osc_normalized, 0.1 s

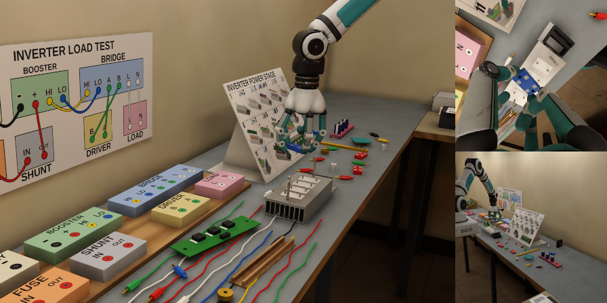R 501 386 145, -1 0 -100, -95 32 1, 42, tips 0 -44 147, -20 7 94, 12 18 149, -12 18 149, -49 -16 147. Base. Camera 99 1610 523, 43 -85 -30, -89 -46 5

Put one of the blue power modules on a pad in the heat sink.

[-0.079, 0.108, -0.003, -0.003, -0.001, 0.080, 0.66, 0.000, 0.000, 0.000, 0.000, 0.000, 0.000, 0.000, 0.000, 0.000, 0.000, 0.000, 0.000, 0.000, 0.000, 0.000, 0.000, 0.000, 0.000]
